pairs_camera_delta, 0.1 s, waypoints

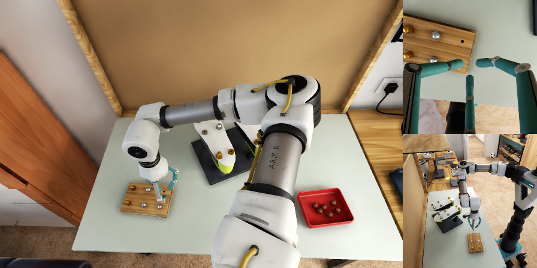R -126 194 813, 7 61 79, 90 29 -31, 25, tips 0 -19 199, 17 9 199, -16 10 199. Camera 852, -7 -61 -79

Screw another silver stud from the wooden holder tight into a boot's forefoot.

position x=-27 y=+41 z=+12 rotation rx=-1.2 ry=-10.2 rz=-13.0 grip=-1 thumb thumb_x=+0 thumb_y=+0 thumb_z=+0 index index_x=-1 index_y=-1 index_z=+0 middle middle_x=+1 middle_y=+1 middle_z=+0
